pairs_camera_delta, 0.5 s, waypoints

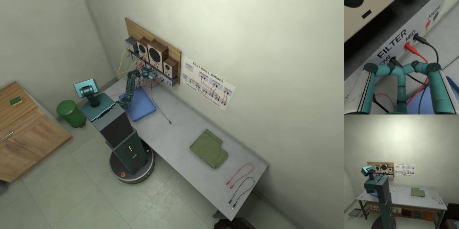R -169 -365 1772, 71 20 67, -32 95 5, 0, tips 0 -4 133, 9 5 137, -9 5 137. Base. Camera 1620, 0 -52 -86

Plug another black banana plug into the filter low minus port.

position x=+8 y=-6 z=+5 rotation rx=+0.3 ry=+0.0 rz=-0.2 grip=+12 thumb thumb_x=+0 thumb_y=+13 thumb_z=-10 index index_x=-24 index_y=-14 index_z=-25 middle middle_x=+25 middle_y=-14 middle_z=-25 | base forward=+0 left=+0 turn_left=+0.0
